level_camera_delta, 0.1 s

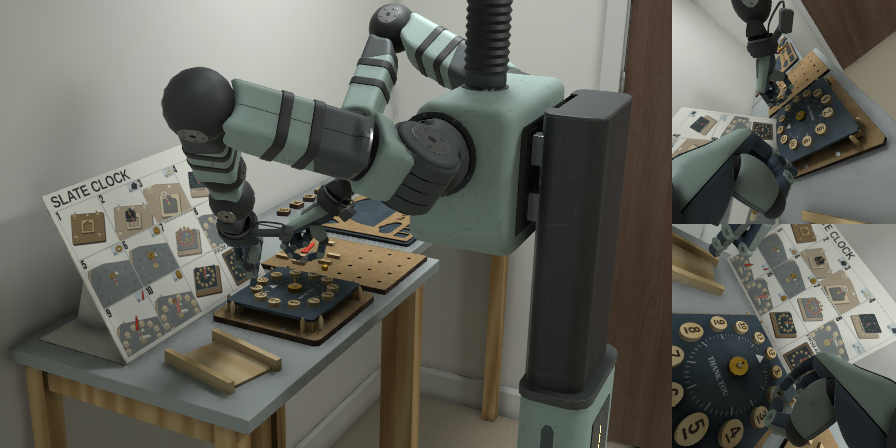R -58 666 1649, 1 100 0, -98 1 19, 5, tips 15 27 90, 15 51 92, 5 38 53, -8 36 47. L -139 631 1471, -1 100 0, -6 0 -100, 0, tips 18 -37 67, 14 -40 105, 5 -36 62, -8 -34 55. Base. Camera 741, 0 34 94, 100 0 0

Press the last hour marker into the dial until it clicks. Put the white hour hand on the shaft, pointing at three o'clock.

R488501463500506500495t500506497i501494497m500500500r500500500 L500500500t500500500i500500500m500500500r500500500 B500500500
